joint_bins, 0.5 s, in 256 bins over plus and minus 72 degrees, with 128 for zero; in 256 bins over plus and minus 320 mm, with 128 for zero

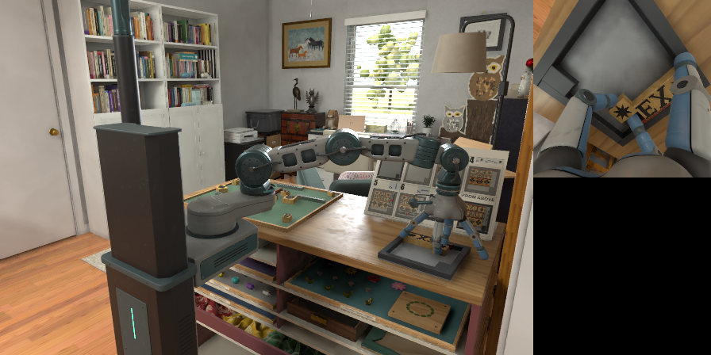R joints 17 50 68 33 -1 79 -62, 433 -550 29, 0 0 -100, 100 -8 0, 30, tips 0 -23 158, 111 0 149, 0 26 158, -110 0 149. Torso joints 594. Base. Camera -655 -725 500, 78 57 -26, 59 -81 -1

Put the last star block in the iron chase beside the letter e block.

128 128 128 128 128 128 128 57 128 125 129 128 128 128 128 132 129 128 128 128 128 128 128 128
